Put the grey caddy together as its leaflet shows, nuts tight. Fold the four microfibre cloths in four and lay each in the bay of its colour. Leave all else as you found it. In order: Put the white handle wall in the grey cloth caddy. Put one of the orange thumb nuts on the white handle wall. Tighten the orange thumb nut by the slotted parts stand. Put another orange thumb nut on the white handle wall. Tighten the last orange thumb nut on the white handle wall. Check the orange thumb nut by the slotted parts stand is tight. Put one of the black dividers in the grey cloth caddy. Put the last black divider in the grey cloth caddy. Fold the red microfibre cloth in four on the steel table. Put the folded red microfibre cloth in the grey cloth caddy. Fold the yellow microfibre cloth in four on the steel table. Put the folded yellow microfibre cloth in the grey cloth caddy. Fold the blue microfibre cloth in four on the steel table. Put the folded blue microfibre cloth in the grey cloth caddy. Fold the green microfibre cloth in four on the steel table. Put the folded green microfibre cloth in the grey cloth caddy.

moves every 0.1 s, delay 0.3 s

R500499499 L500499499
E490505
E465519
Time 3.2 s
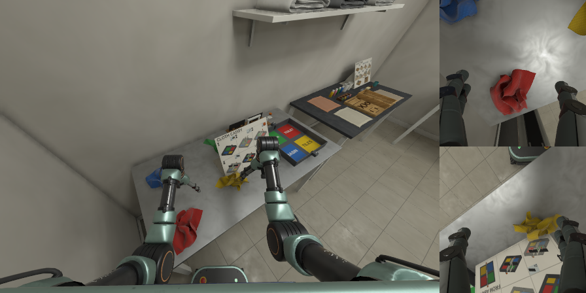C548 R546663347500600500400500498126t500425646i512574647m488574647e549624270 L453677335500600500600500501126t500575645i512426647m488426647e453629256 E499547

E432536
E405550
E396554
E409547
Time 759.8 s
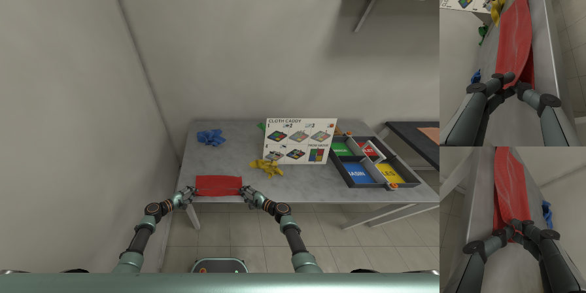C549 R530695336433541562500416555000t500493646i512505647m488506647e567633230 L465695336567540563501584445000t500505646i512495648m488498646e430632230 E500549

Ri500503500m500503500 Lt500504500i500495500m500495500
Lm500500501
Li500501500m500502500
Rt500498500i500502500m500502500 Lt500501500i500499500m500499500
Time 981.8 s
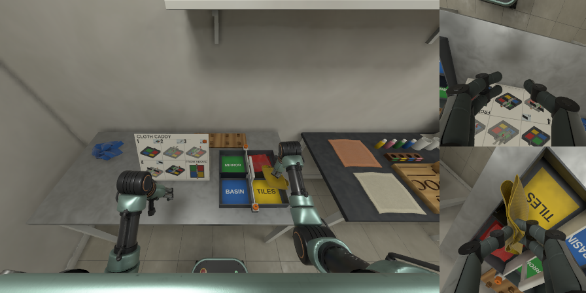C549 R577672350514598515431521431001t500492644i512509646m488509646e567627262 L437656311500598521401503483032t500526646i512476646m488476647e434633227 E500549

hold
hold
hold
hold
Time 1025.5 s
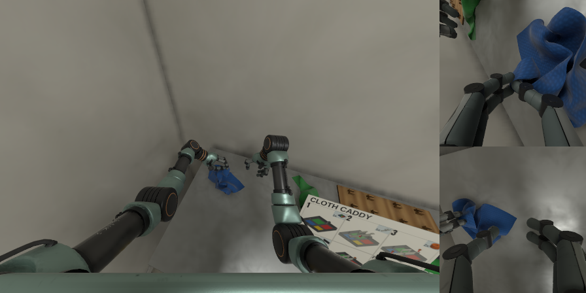C549 R542663348484598508589518457041t500470646i512529647m488529647e552625266 L507675363573568501434572478000t500506646i512495646m488496647e453610287 E500549

R488521500486512499500
R486523500487512499500
R483528500492512499500
R480533498497511498500
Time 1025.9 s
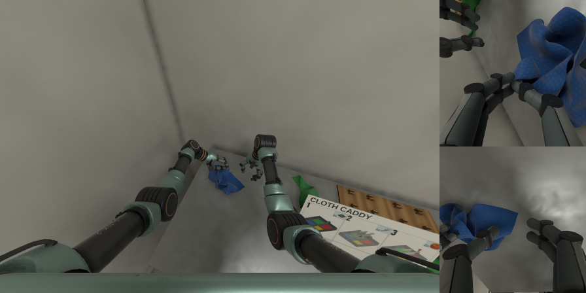C549 R536673348485598490580506440041t500470646i512529647m488529647e549621274 L507675363573568501434572478000t500506646i512495646m488496647e453610287 E500549

R481532497501509497500 L500498498
R483526498503507497500
R491514499503504498500
hold
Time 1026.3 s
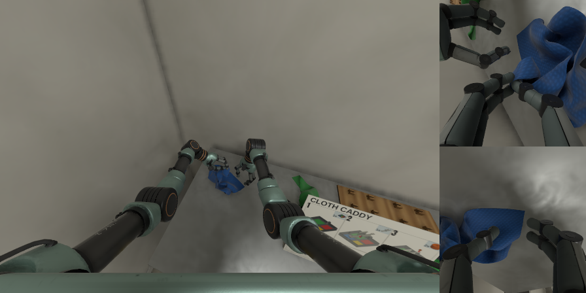C549 R529686348486598485570499428041t500470646i512529647m488529647e545618277 L507675362573568501434572478000t500506646i512495646m488496647e453610287 E500549

R500499499
hold
R500499498
R499502499
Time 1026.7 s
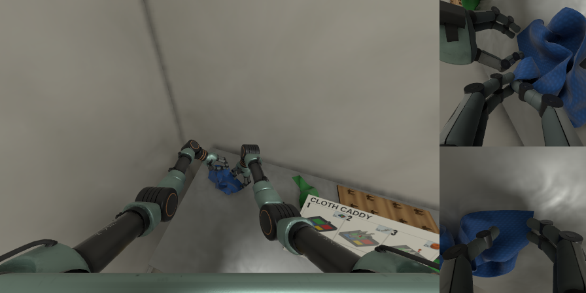C549 R527689348487598488567500426041t500470646i512529647m488529647e544618277 L507675362573568501434572478000t500506646i512495646m488496647e453610287 E500549

R499506499
R499508499
R499508499
R499507499
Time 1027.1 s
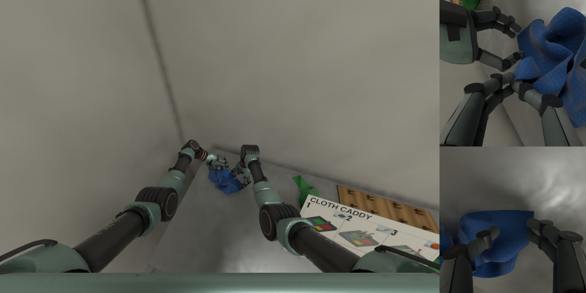C549 R526691348487598488567500426041t500470646i512529647m488529647e544618277 L507675363573568501434572478000t500506646i512495646m488496647e453610287 E500549

R499507499
hold
hold
hold
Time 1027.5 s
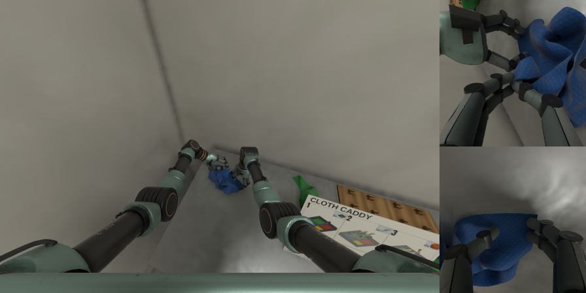C549 R526694348487598488567500426041t500470646i512529647m488529647e544617278 L507675363573568501434572478000t500506646i512495646m488496647e453610287 E500549

hold
Rt500506499i500495500m500495500
hold
Rt500506500m500495500
Rt500505500i500496500m500495500
